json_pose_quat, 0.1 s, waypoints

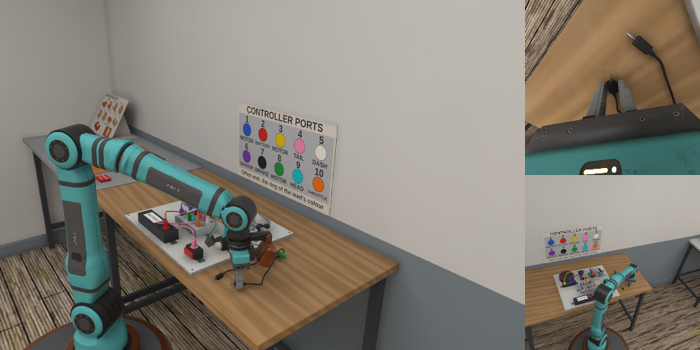R 282 -469 19, 0 0 -100, 61 79 0, 22. Base. Camera -463 -1189 725, 72 61 -33, 66 -75 3
{"arm": {"position": [0.282, -0.469, 0.019], "rotation": [0.000, 0.325, 0.946, 0.000], "gripper": 0.022}, "base": [0.000, 0.000, 0.000]}

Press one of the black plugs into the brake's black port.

{"arm": {"rotation": [-0.003, 0.323, 0.946, 0.002], "gripper": 0.000}, "base": [0.000, -0.001, 0.000]}
